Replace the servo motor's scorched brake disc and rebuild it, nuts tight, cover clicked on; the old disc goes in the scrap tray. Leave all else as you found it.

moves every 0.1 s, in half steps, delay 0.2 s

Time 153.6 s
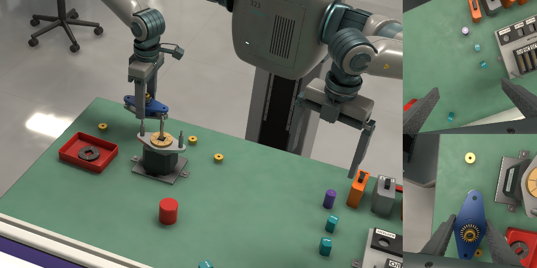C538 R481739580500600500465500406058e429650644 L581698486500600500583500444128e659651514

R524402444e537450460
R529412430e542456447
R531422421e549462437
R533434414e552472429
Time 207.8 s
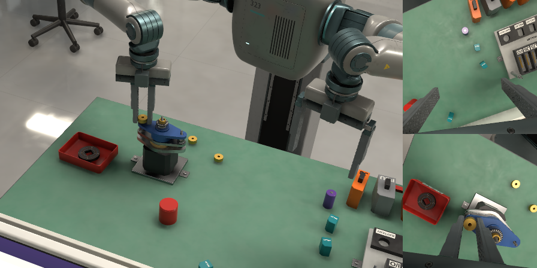C538 R481727550500600500597500475025e436660622 L581698486500600500583500444128e659652514

R500496503500642500500
R500496503500642500500
R500496503500642500500
R500496503500640500500e510472500
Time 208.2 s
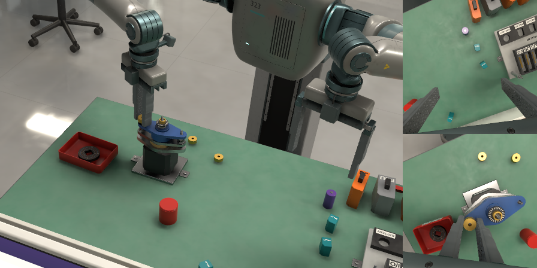C538 R481727550500600500544500410025e437656623 L581698486500600500583500444128e659652514

R500496503500640500500
R499496504502640501500
R499496504502642501500
R499496504500642500500e512474496
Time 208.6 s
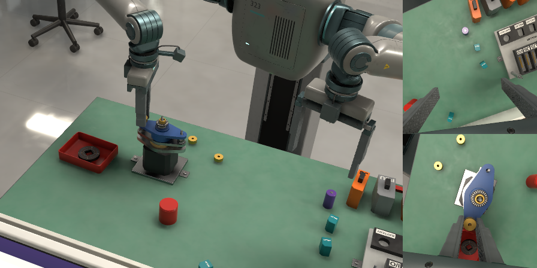C538 R481727550500600500462500408025e439651623 L581698486500600500583500444128e659652514

R499496504500642500500
R500496503500640500500
R500496503500640500500e517468497
R500496503500640500500
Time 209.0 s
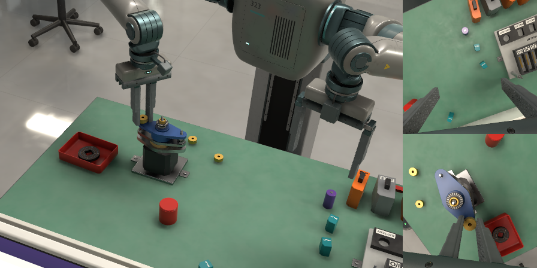C538 R481727550500600500405500468025e440646624 L581698485500600500583500444128e659652514

R500496503500642500500
R499496504500642500500
R499496504500644500500e525462496
R499496504502646501500
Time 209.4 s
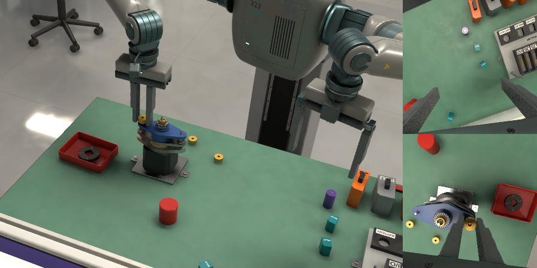C538 R481727550500600500414500551025e443640624 L581698485500600500583500444128e659652514

R500496503502648501500
R500496503502648501500
R500496503502648501500
R500496503500612500500
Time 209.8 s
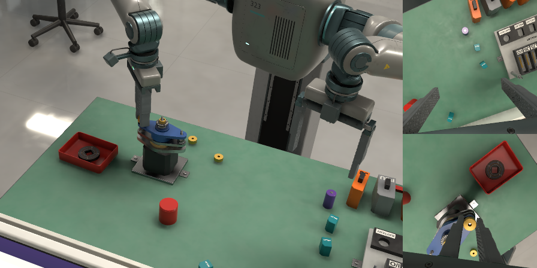C538 R481727550500600500486500599025e448633624 L581698486500600500583500444128e659652514

R500496503500562500510
R500496503502488501508
R500496503502422501500e487522494
R499500504500376500500
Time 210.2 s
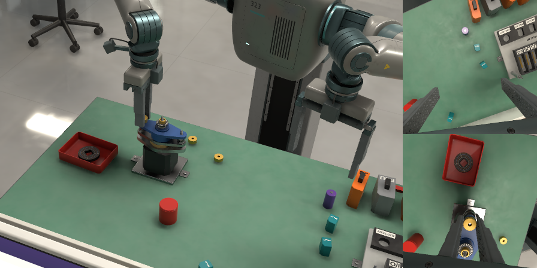C538 R482727550500600500530500595033e451629624 L581698486500600500583500444128e659652514

R498500503500358500500
R498500503500354500500
R498498503500352500500e476544496
R500498503500354500500
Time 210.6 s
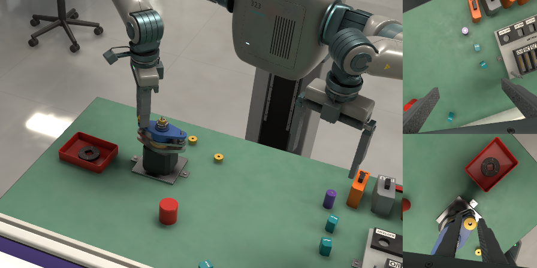C538 R481727550500600500454499589033e446636624 L581698486500600500583500444128e659652514

R500498503500356500500
R500500503501358498500e483540496
R498500503501358498500
R498498503501360498500
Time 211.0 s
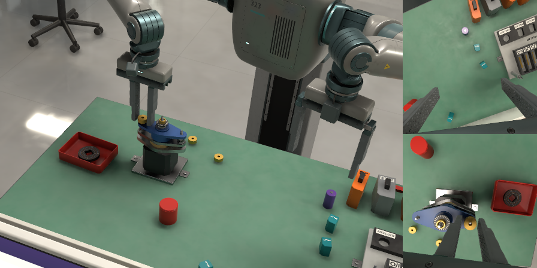C538 R482727550499600500402499521033e442642623 L581698486500600500583500444128e659652514

R499498502498360499500e486536495
R500498503500360500500
R500500503500358500500
R500500503500358500500e492530494
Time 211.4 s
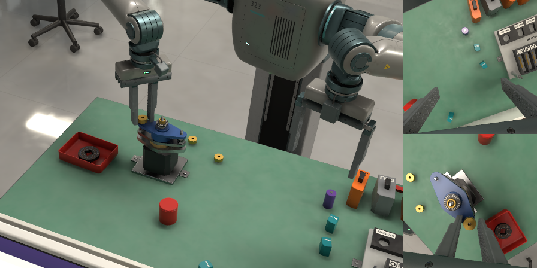C538 R481727550500600500420500440033e440648623 L581698486500600500583500444128e659652514

R500500503501360498500
R500498503500360500500
R499498504500360500500
R498498503500358500500e493528495
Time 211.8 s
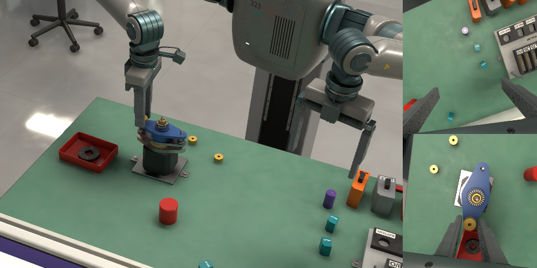C538 R482727550500600500493500400033e438653623 L581698486500600500583500444128e659652514

R498498503500358500500
R500498503500360500500e497522493
R500498503500360500500
R500500503502360501500
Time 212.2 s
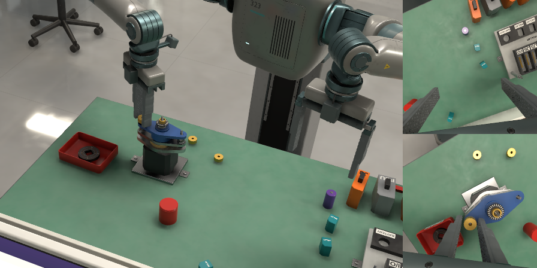C538 R481727550500600500571500430033e437658623 L581698486500600500583500444128e659651514

R500498503500358500500e500520493
R500500503500362500500
R499498502500398500500
R499498502500446500467
